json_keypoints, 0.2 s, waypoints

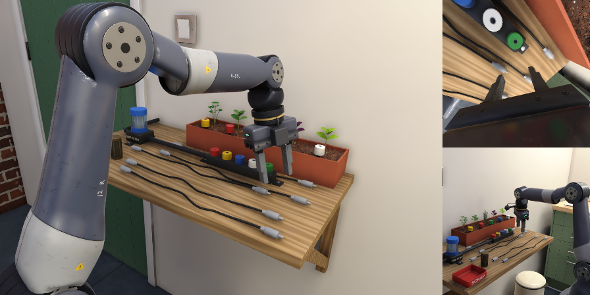R 526 -129 902, 6 -21 -98, 85 -51 16, 54. Base. Camera -72 -377 1210, 77 52 -37, 57 -82 4
{"arm": {"points": [519.2, -103.3, 1019.1, 495.2, -110.0, 896.0, 557.4, -147.3, 907.9]}, "base": [0.0, 0.0, 0.000]}

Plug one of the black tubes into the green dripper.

{"arm": {"points": [554.8, -122.3, 1013.2, 550.3, -149.2, 894.7, 588.2, -157.8, 901.7]}}
